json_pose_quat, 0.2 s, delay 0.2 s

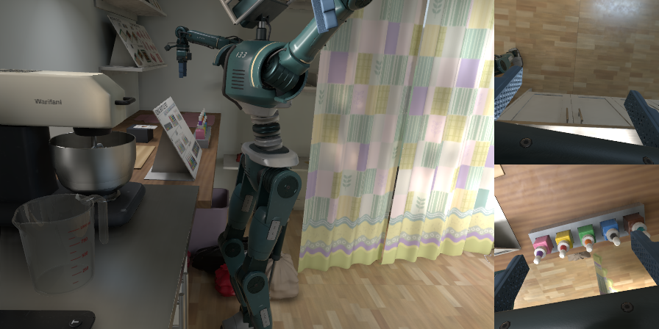R 181 -688 1202, 0 0 -100, -32 -95 0, 110. L 143 607 1383, -29 13 -95, 42 91 0, 110. Base. Camera 533 1240 1321, -34 -89 -30, -94 34 5
{"right": {"position": [0.181, -0.688, 1.202], "rotation": [0.001, -0.987, 0.164, 0.000], "gripper": 0.110}, "left": {"position": [0.143, 0.607, 1.383], "rotation": [0.157, -0.212, -0.964, -0.034], "gripper": 0.110}, "base": [0.000, 0.000, 0.000]}

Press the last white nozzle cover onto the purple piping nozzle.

{"done": true}
